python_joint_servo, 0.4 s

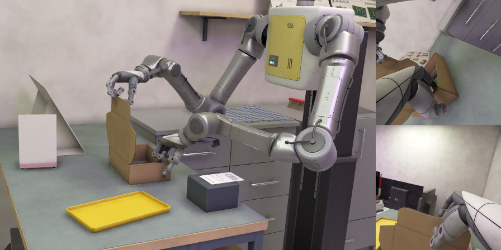R joints 22 13 -15 114 20 -61 32, 686 -106 253, 35 51 -79, 90 5 43, 15, tips 16 29 122, 18 73 123, 7 47 80, -11 44 70. L joints 23 29 -51 108 33 -48 -24, 566 22 43, 38 -8 -92, -18 97 -16, 15, tips 15 -28 134, 17 -72 135, 7 -47 80, -11 -43 71. Torso joints 861. Base. Camera 1051 1382 522, -38 -90 -22, -93 37 6
right.servo_j([0.376, 0.227, -0.259, 1.995, 0.346, -1.056, 0.552])
right.gripper.move(0.015)
right.move_thumb(0.016, 0.029, 0.122)
right.move_index(0.018, 0.073, 0.123)
right.move_middle(0.007, 0.047, 0.080)
right.move_ring(-0.011, 0.044, 0.070)
left.servo_j([0.399, 0.504, -0.883, 1.890, 0.583, -0.830, -0.426])
left.gripper.move(0.015)
left.move_thumb(0.015, -0.028, 0.134)
left.move_index(0.017, -0.072, 0.135)
left.move_middle(0.007, -0.047, 0.080)
left.move_ring(-0.011, -0.043, 0.071)
torso.move(0.861)
base.move(0.000, 0.000, 0.000)

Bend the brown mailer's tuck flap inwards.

right.servo_j([0.371, 0.225, -0.259, 1.979, 0.353, -1.042, 0.549])
right.gripper.move(0.011)
right.move_thumb(0.016, 0.033, 0.122)
right.move_index(0.018, 0.069, 0.123)
right.move_middle(0.007, 0.047, 0.079)
right.move_ring(-0.011, 0.044, 0.071)
left.servo_j([0.401, 0.502, -0.884, 1.886, 0.584, -0.828, -0.427])
left.gripper.move(0.009)
left.move_thumb(0.016, -0.034, 0.134)
left.move_index(0.017, -0.068, 0.135)
left.move_middle(0.006, -0.047, 0.080)
left.move_ring(-0.011, -0.044, 0.071)
